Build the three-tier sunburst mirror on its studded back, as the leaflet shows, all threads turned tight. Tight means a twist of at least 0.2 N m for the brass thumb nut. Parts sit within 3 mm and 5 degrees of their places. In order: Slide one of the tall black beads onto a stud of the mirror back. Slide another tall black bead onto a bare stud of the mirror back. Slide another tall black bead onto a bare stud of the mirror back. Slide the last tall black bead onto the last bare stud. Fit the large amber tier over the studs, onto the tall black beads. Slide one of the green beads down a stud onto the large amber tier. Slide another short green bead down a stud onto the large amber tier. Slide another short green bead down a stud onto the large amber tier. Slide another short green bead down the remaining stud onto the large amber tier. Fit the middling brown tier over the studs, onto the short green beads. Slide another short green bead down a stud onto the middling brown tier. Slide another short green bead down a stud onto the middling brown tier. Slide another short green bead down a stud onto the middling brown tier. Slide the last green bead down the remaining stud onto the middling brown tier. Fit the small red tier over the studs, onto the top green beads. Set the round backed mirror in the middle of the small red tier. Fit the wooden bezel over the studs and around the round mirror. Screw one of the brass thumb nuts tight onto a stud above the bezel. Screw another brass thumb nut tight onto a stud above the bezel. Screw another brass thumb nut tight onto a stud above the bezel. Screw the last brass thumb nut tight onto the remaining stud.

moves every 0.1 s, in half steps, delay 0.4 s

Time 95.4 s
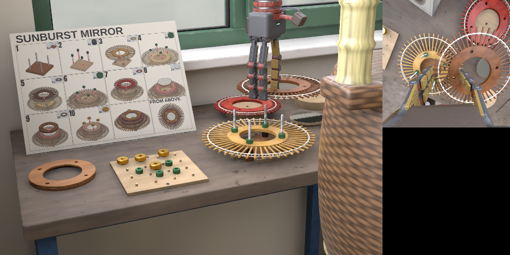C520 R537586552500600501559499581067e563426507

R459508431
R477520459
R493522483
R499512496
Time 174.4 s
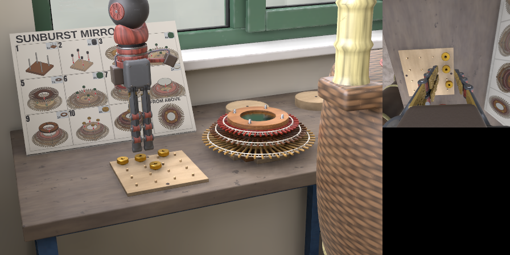C520 R466605522501600500465500594042e518449492

hold
hold
R504496499500500500475
hold
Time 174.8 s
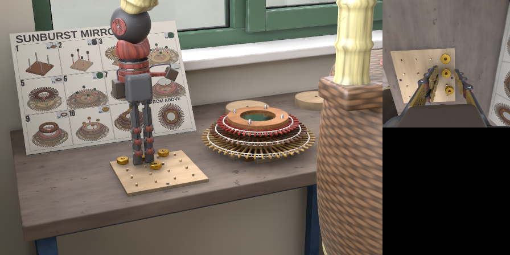C520 R466611522500600500465500594042e516453493

hold
hold
hold
hold
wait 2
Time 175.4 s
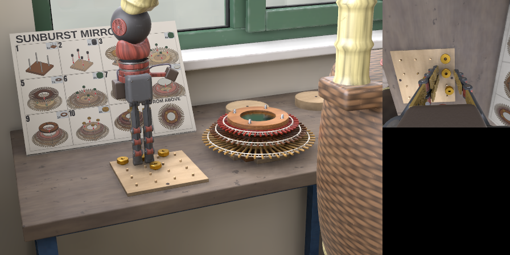C520 R466611522500600500465500594037e516453494

hold
R501496497500500500493
R501490497500500500504
R502478499
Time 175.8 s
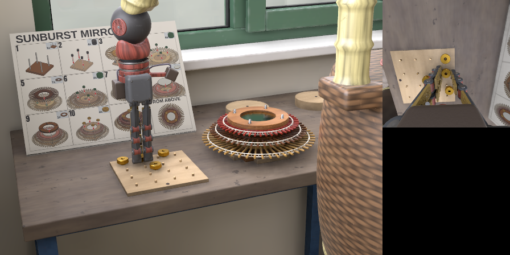C520 R466611522500600500465500594024e516453494

R502460499501498502500
R502440499501496502500
R509420501500488500500
R519404507499476498500
R540406515499464498500
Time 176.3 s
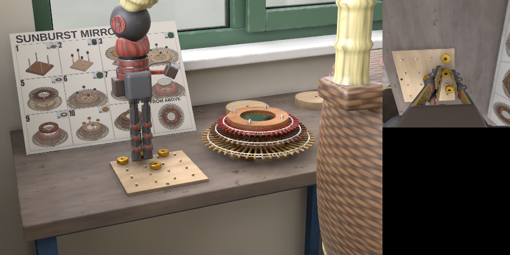C520 R466609522500600500465500594023e516452493

R564424524499454498500
R586450534499448498500
R597474541499446498500
R601490541499446498500
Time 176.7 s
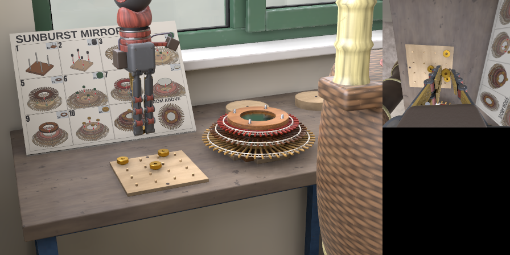C520 R468592523499600501454499589023e522441491

R603498541499446498500
R603498541500446500500
R603498541502446499500
R605498540501446497500
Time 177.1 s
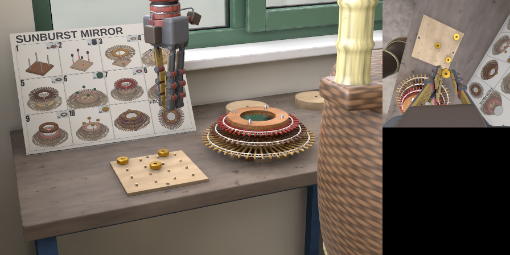C520 R485584531499600500425500566023e534430492

R603496541501446497500
R604498543501448497500
R603498541501450497500
R601502540501456497500
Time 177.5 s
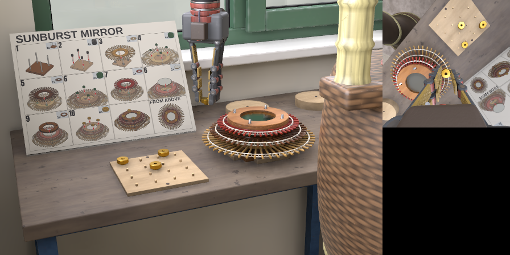C520 R503584539499600500407499537023e545427497

R594504538502468499500
R572514528500480500500
R540524515
R514524506501498497500
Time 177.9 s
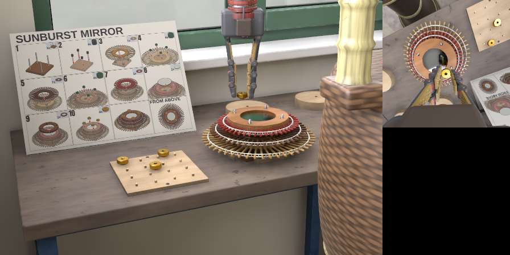C520 R526584549499600500400499497023e556425502

R503512501
hold
hold
hold
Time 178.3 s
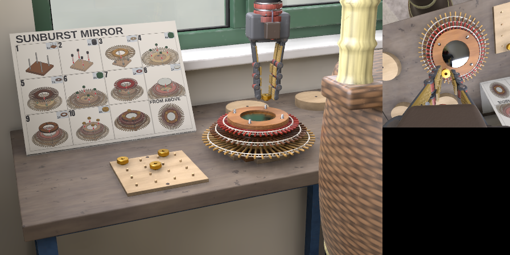C520 R539588554499600499401499484023e563426508

hold
hold
hold
R499500498
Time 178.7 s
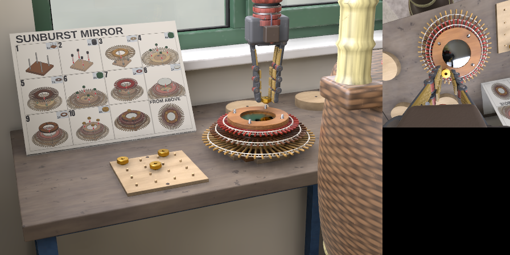C520 R538589554500600500401500484023e562428508

R501504497
R502506499
R502506499
R502504499
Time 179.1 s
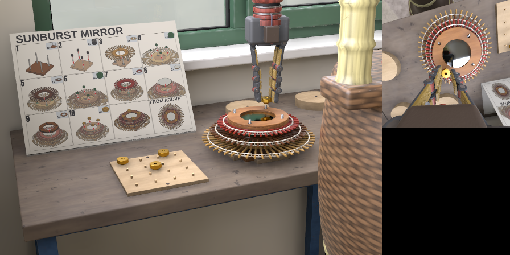C520 R538589554500600500401500484023e562428509

R502506499
R502504499
R502496499
hold
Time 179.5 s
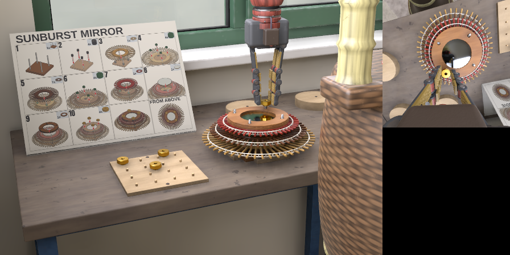C520 R538591554500600500401500484023e562429509

hold
hold
hold
hold
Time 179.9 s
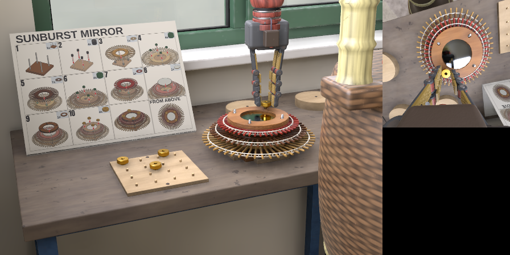C520 R538591554500600500401500484023e562429510

R502496499500516500500
R502498499500538500500
R502498499500568500500
R502498499501594502500
R502498499500608500500
R502498499500610500500
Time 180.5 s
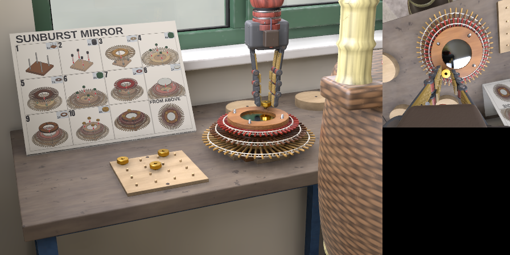C520 R538591554500600500401500488023e562429510

R502498499500610500500
R502498499500610500500
R501498497500610500500
R501498497501610502500
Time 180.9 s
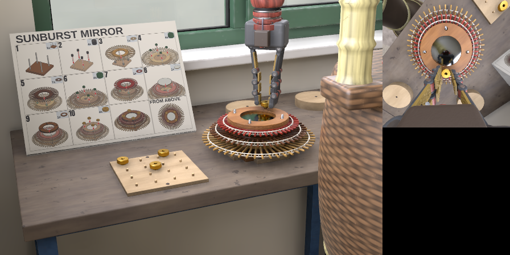C520 R538591554500600500412500547023e562429510

R501498497501612502500
R501498497500612500500
R499498498500610500500
R499498498500610500500
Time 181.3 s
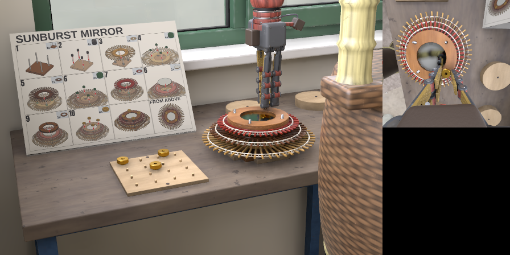C520 R538591554500600500471500596023e562429510

R500498500501610502500
R500498500501610502500
R500498500501610502500
R500498500501612502500
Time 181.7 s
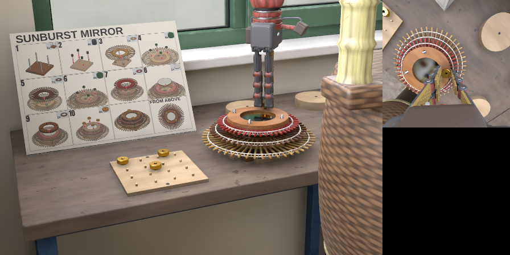C520 R538591554500600500548500588023e561429510

R500498500503612501500
R500498500502610499500
R501498502501610502500
R501498502501610502500
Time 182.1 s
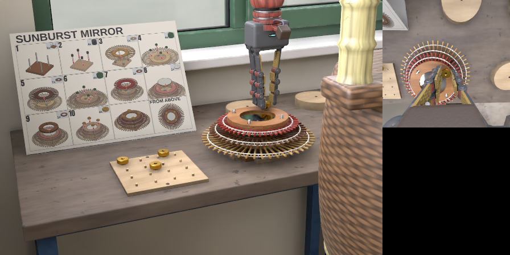C520 R538591554500600500596500528023e561429510

R501498502501610502500
R501498502503610501500
R501498502503612501500
R501498502502612499500
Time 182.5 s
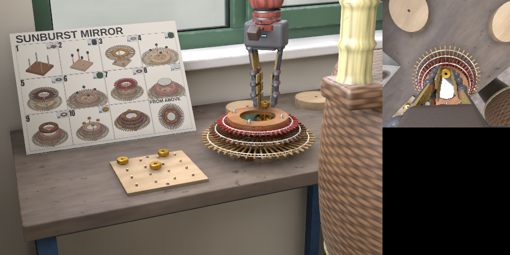C520 R538591553500600500587500451023e561429510

R503498501502610499500
R503498501503610501500
R503498501503610501500
R503498501501604502500
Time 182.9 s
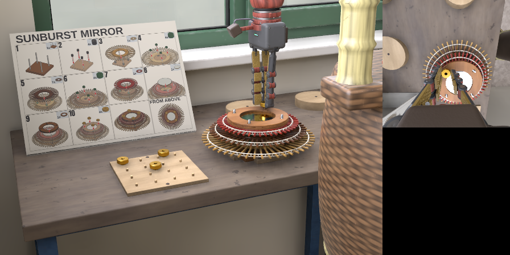C520 R538592553500600500526500404023e561429510

R503498501500566500500
R503496501502526499500
hold
hold
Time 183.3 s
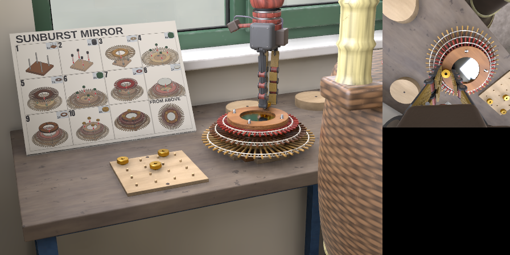C520 R538592553500600500450500413023e562429510

R502496499500500500500
hold
hold
hold
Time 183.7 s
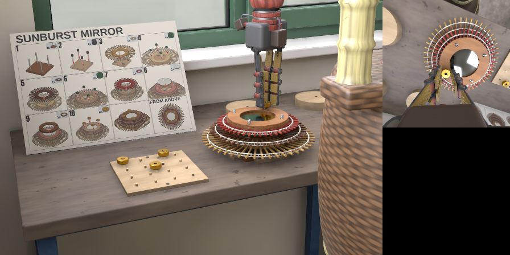C520 R538592554500600500426500432023e562429510

R501496497500500500500
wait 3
R502496499500500500510
R502496499500498500500
R503498501503490501500
R503498501503452501500
R503498501500412500500
R503498501500390500500
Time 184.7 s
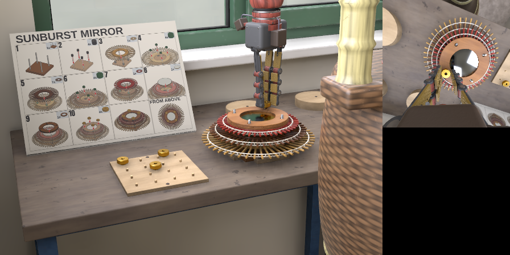C520 R538592553500600499426500433023e561429510

R503498501500384500500
R504496499500384500500
R503496497500386500500
R503496497500386500500
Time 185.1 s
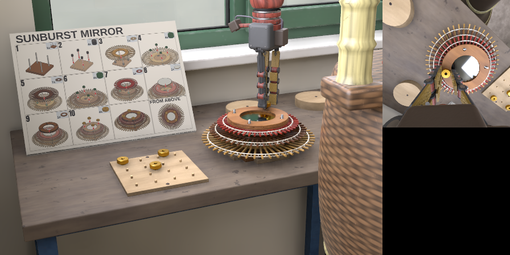C520 R538592554500600500460500408025e561430510

R503498497500386500500
R502496499500386500500
R502496499500386500500
R502496499500386500500
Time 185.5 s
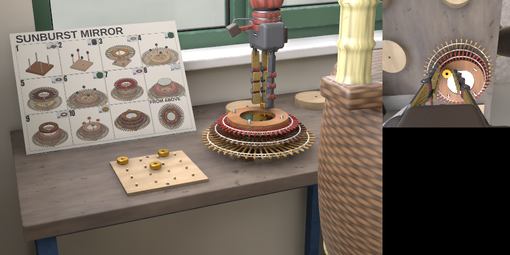C520 R538592554500600500540500408034e561429510

R503498497500386500500
R503498497500386500500
R504498499500386500500
R502496499500386500500
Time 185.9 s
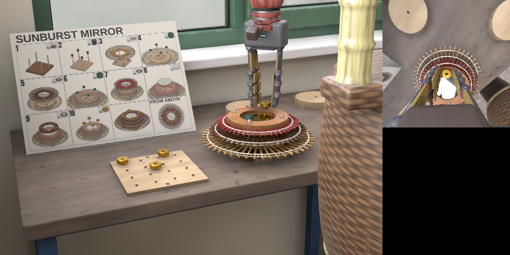C520 R538591554500600500594500467034e561429510

R502496499500386500500
R501496497500386500500
R503498497500386500500
R502498499500386500500
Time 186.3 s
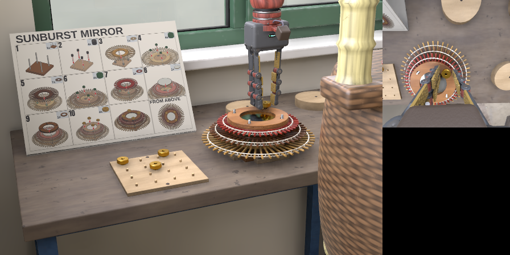C520 R538592554500600500589500546034e561429510

R502496499500386500500
R502496499500386500500
R503496497500386500500
R501498497500386500500
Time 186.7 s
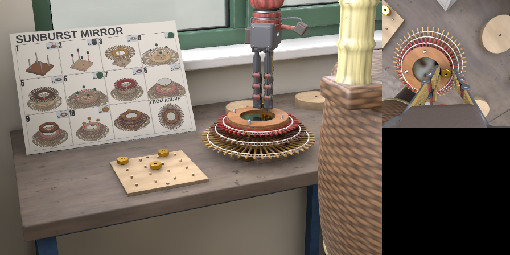C520 R538592554500600500527500596034e561429510

R502496499500386500500
R502496499500386500500
R502496499501386502500
R502498499501386502500
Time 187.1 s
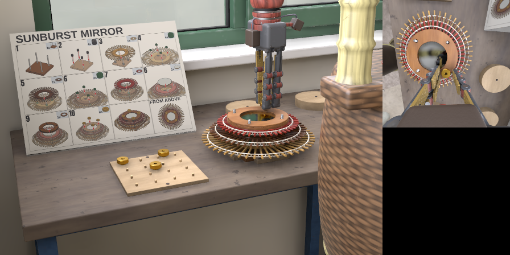C520 R538592554500600500448500586034e561429510

R504498499500394500500
R503496497500432500500
R501496497500474500500
hold
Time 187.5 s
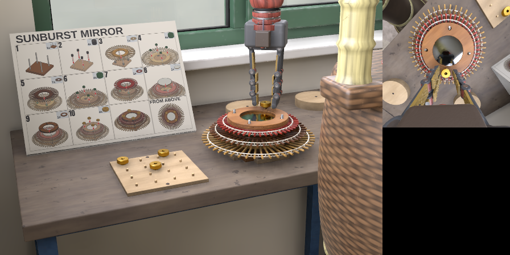C520 R538592554500600500402500521034e561429510

hold
R502498499500502500483
hold
R504496499501504502500
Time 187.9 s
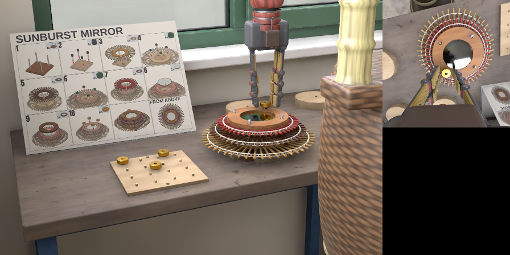C520 R538592554500600500402500480034e561429510

R504496499501512502500
R503496497500548500500
R501498497500588500500
R502496499500610500500
R502498499500614500500
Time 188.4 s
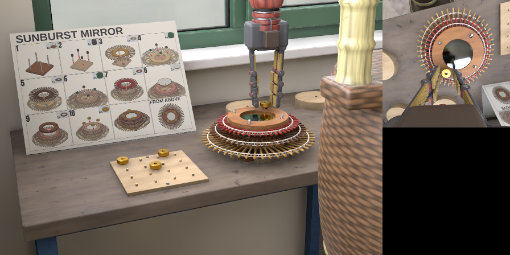C520 R538592554500600500402500482034e561429510

R502498499500614500500
R502496499500614500500
R500496500500614500504
R500496500500614500500
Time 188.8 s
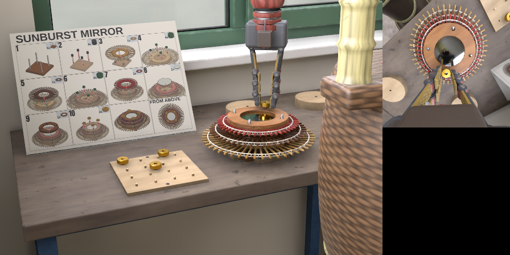C520 R538592554500600500406500534024e562429510

R500496500500614500500
R500496500500614500500
R500496500501614502500
R500496500501612502500
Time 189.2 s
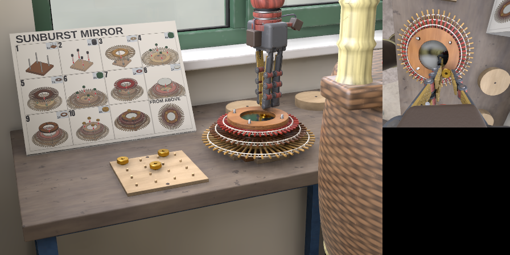C520 R539592554500600500460500592023e562429510

R500496500501614502500
R500496500500614500500
R500496500500614500500
R501496502502614499500
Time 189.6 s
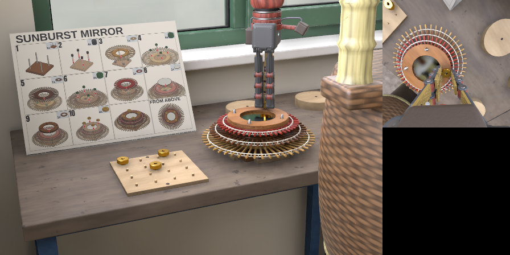C520 R539592554500600500539500592023e561429510

R501496502503614501500
R501496502503614501500
R501496502503614501500
R501496502501614502500
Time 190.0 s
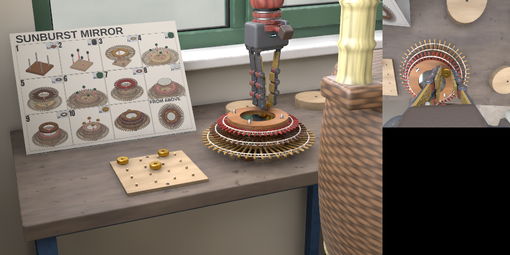C520 R538592554500600499594500535023e561430510

R501496502501614502500
R503496501502614499500
R503496501502614499500
R503496501502614499500
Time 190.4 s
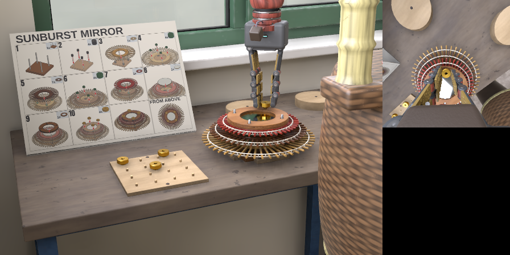C520 R538592553500600500590500455023e561430510

R503496501501614502500
R503496501503612501500
R502496499502614499500
R502496499500606500500
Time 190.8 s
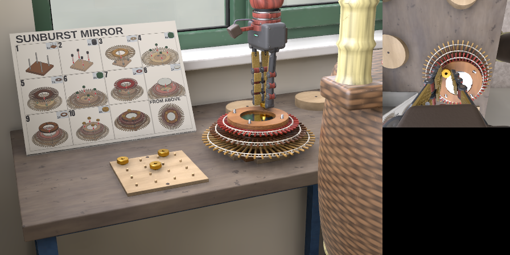C520 R538592554500600500529500404023e561430510

R502496499500568500500
R502496499500528500500
hold
hold
